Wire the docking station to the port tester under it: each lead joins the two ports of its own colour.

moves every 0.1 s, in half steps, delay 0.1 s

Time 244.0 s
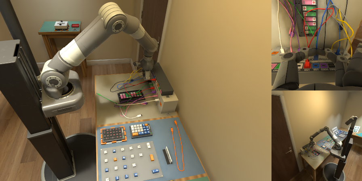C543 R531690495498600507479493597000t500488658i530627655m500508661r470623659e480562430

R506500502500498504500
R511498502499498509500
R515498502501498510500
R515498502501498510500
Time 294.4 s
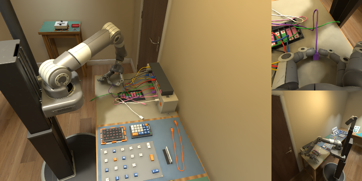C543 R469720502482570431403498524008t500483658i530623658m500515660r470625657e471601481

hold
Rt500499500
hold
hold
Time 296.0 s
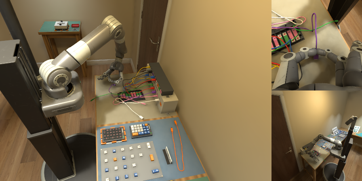C543 R469713502481579442404497528000t500489658i530616665m500508660r470616664e474588473

hold
Rt500501499m500498498r500504497
R501498498
R501498498
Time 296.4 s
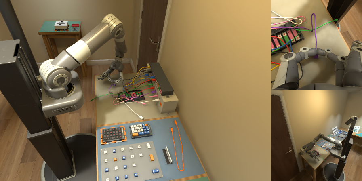C543 R469713502481581444404497528000t500488658i530616665m500508660r470612667e474586471

Rt500501499
hold
hold
Rt500500499i500501499m500499499r500504497
Rt500497500i500504496m500502500r500505496
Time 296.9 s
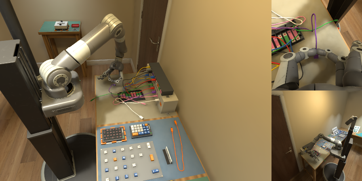C543 R469712502481581444404497528000t500488658i530616665m500508660r470614666e474586471

Rt500495500i500508493m500506500r500509492
Rt500494501i500510491m500507501r500508493
Rt500496500r500505496
Rt500498500i500503497r500505496
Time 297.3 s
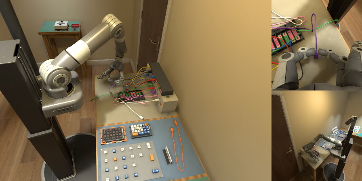C543 R469712502481581444404497528007t500483658i530619662m500514660r470620661e474586471

R501504503497500501500i500503497m500501500
R501510506492498502500i500503497r500502498
R502514508489494502500i500507494r500502498
R502516511486492503500i500507494m500499500
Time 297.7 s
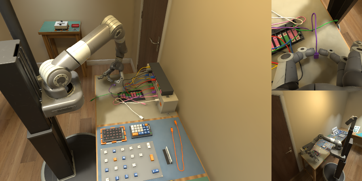C543 R470714503481578441404497527010t500482658i530618663m500516660r470623659e473589473

R504516509486494503500t500501500i500505496r500503497
R502516508486494503500i500503497
R500514504487494501500i500501499
R498514496
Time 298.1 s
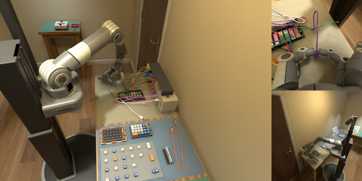C543 R470717505482571432403497523008t500483658i530624658m500515660r470622659e470598481

R498514489497500501500
R498512485
R496510491
R498504496
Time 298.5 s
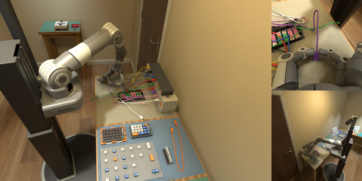C543 R470720502482569430403498523008t500483657i530625657m500515660r470622659e470602482

hold
hold
hold
hold
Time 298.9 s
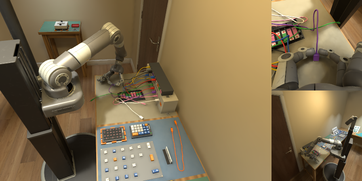C543 R469720502482570430403498523008t500483657i530625657m500515660r470622659e470602482

Rt500504500m500495500r500502498
hold
Rt500504501m500495500
Rt500504500m500495499
Rt500503498i500499501m500493496
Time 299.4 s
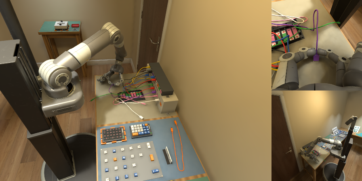C543 R469720502482570430403498523002t500486658i530625657m500511661r470621660e470602482

Rt500510494i500495504m500482489r500499500
Rt500516489i500493506m500473481r500496503
Rt500518488i500493506m500471478r500494505
R500496500i500492506r500495504
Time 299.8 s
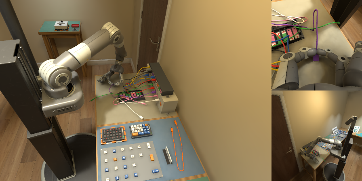C543 R469720502482570430403498523000t500488657i530619661m500508660r470615665e470602482

R500488500t500515490i500492506m500476483r500497502
R501482498506502499500t500514491i500492506m500478485
R501480498511504498500t500512493i500493504m500481488e515466472
R499480497514506497500t500510494i500498501m500484490
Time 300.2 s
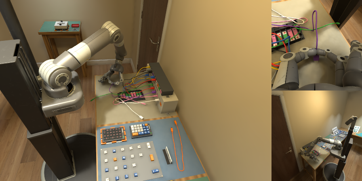C543 R469718502482571432403498523000t500488658i530612668m500507660r470611668e470599481

R499480497517506496500t500508496i500502498m500487493
R500480500515506495500t500506497i500501499m500491495r500502499
R501484498512506496500t500504498i500502498m500494497r500503497
R498490499508504498500i500504497r500505496
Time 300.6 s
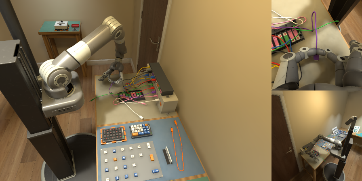C543 R469714502482579441404498527000t500487659i530609669m500508661r470611668e473590474

R498494499504502500500t500505497i500506496
Ri500506496
hold
Rr500501499
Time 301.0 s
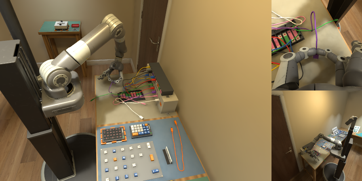C543 R469712502481581445404498529000t500487659i530615665m500508661r470616664e474586471

Ri500502499
Rr500501499
hold
Ri500501499
R504490500501502498500i500502498
R510472499506508499500
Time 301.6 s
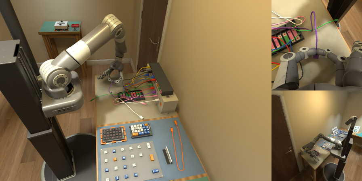C543 R469712502481581445404498529000t500487659i530618663m500508661r470617663e474586470

R519452496512520496500i500499500
R533436493519534493500
R541426491523544491500
R544422490523548486500
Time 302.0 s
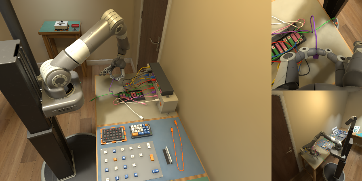C543 R474703502477586455409498542000t500487659i530618662m500508661r470617663e476576461

R555434495522550483500
R573454504521550482500
R588470511520548480500
R593478514518548478500
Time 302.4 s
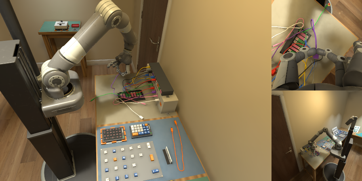C543 R486689502476595480431498573000t500487659i530617662m500508661r470617663e474562444

R592480516515548476500
R592480516514548474500
R591484510511542476500
R588492496506532483500
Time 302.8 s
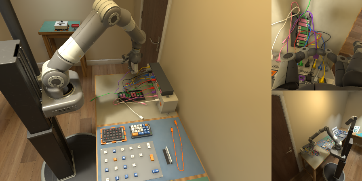C543 R507684506490599499463497593000t500487659i530617662m500508661r470617663e473557438

R577506487503518488500
R565518484502506494500
R546526487
R531528496
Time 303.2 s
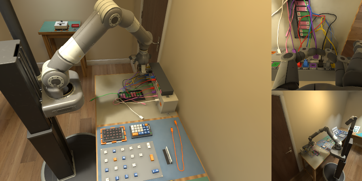C543 R525685504499600503478497598000t500487659i530617662m500508661r470617663e475560438

R516522501
hold
hold
hold
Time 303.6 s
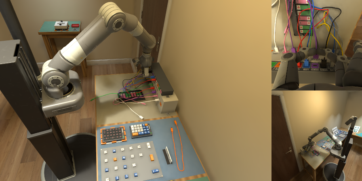C543 R529690504499600503478497597000t500487659i530617662m500508661r470617663e479564439

hold
Ri500508494r500509492
hold
Ri500506495
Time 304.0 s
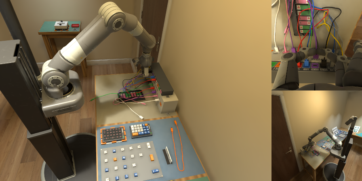C543 R529690504499600503478497597000t500487659i530620661m500508661r470619661e479564439

Ri500502498
hold
hold
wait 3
R506500502498500496500
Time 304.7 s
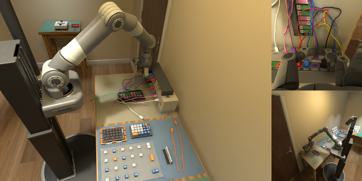C543 R529689504499600503478497597000t500487659i530626656m500508661r470626655e479564439

R511498502495502492500
R511498505495502490500
R510498504493500489500
R511498502492500490500
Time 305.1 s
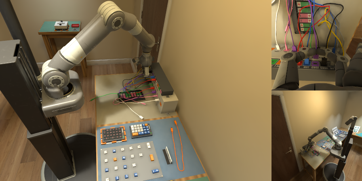C543 R531689504504600501478500598000t500487659i530626656m500508661r470626655e477563441

R512498503495502490500
R511500502495502490500
R511498502494500491500
R512500503495500492500
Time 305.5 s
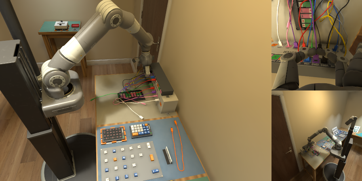C543 R534689505512599496480506598000t500487659i530626656m500508661r470626655e475563445

R511504502497500493500
R509504501
R509504501
R509504501
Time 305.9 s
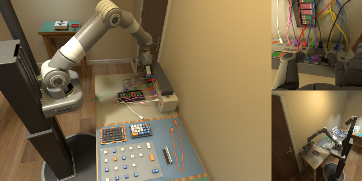C543 R536690505516598493480510597000t500487659i530626656m500508661r470626655e474564448

R507504500
hold
hold
R506500502
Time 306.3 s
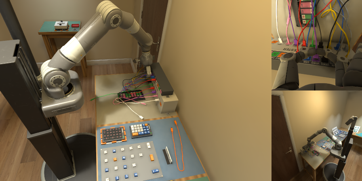C543 R537690505516598493480510597000t500487659i530626656m500508661r470626655e475565448

hold
hold
R501500498
R497500498
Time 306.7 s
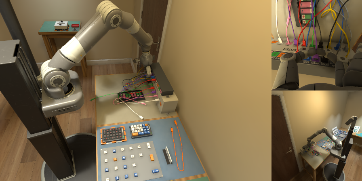C543 R537690506516598493480510597000t500487659i530626656m500508661r470626655e475565448

R496496500
R497490501
hold
hold
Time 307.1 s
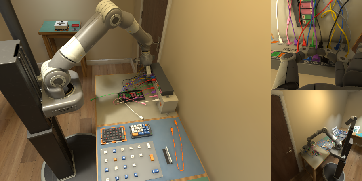C543 R536690505516598494480510597000t500487659i530626656m500508661r470626655e474564448

hold
hold
hold
R499500502
hold
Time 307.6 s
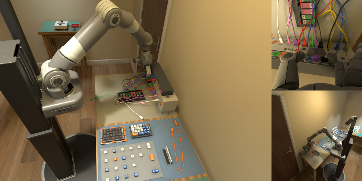C543 R536689505516598494480510597000t500487659i530626656m500508661r470626655e474564448

R500500500
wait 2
R502502501
R503502502
R506502502
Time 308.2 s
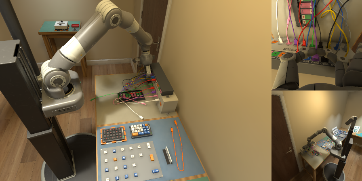C543 R536690506516598494480510597000t500487659i530626656m500508661r470626655e474564448

R506500502
hold
hold
hold
hold
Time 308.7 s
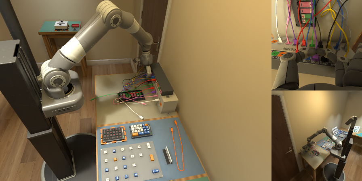C543 R537690506516598493480510597000t500487659i530626656m500508661r470626655e474565449

hold
R507500500
R512498500501498503500
R512500500501496506500
R512502500504492505500
R511504502506492506500
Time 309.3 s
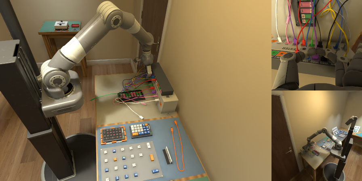C543 R537690506514599494478509597000t500487659i530626656m500508661r470626655e476566448

R511502502503492507500
R518500502502494504500
R526498504
R532498506
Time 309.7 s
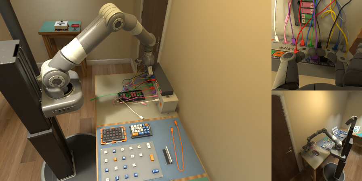C543 R538690506510599497473506596000t500487659i530626656m500508661r470626655e478567446

R536498506
R533496507
R532496509501498498500
hold
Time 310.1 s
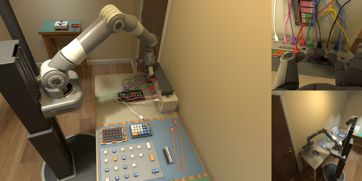C543 R539690506509600497473506596000t500487659i530626656m500507661r470626655e479568446

hold
R522496507t500499498i500499501m500505499r500499502
R512498503501498498500t500496498m500509499
R504496500500500500500t500495498m500510500
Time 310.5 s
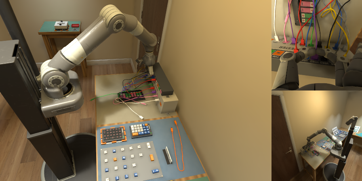C543 R539690506509599497474506596000t500486659i530626656m500508660r470626655e479568446

R497490498m500505500
R487476499t500497499m500501500
R476458497499500502500t500499500m500499500
R452460486499504502500t500501501e472458477
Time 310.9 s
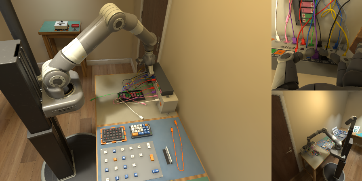C543 R539688506510599497474506596011t500482657i530625656m500516660r470625657e478566445

R432478469502512501500
R434496439503528502500
R446510416506546506500
R463518401508556505500
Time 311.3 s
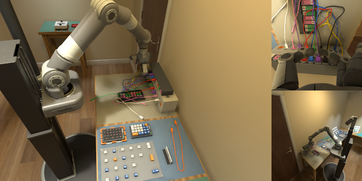C543 R526682499509600497485504599009t500482658i530625656m500515660r470625657e470555439

R471518396508560505500
R475518394508562503500
R481520396508564503500
R487520393509564501500
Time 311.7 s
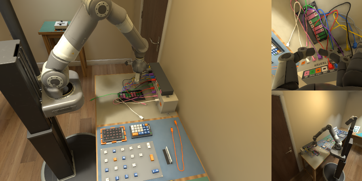C543 R519686476506600501530498595009t500483658i530625656m500515660r470625657e464547429

R495520392509564501500
R499520393508560498500
R505520394507554497500
R514520400504538498500
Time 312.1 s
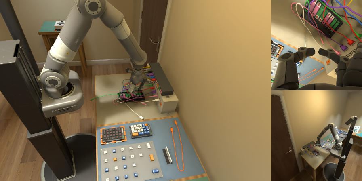C543 R518691452507600505572491569009t500483658i530625656m500515660r470625657e460543420

R517518409503522499500
R517514432
R512510455
R506504480
